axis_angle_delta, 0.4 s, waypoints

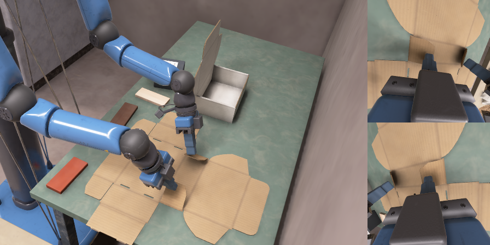R 580 -102 56, 38 30 -88, -2 -94 -33, 0. L 584 54 56, 35 -32 -88, -2 -94 33, 0. Base. Camera 777 -708 888, -21 71 -67, 92 37 9

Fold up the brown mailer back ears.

right position: -7.6 -3.4 2.0; rotation: -0.74 0.63 0.22 9.1; gripper: 0.0
left position: -7.4 3.8 2.0; rotation: 0.77 0.58 -0.27 8.9
base: 0.0 0.0 0.0
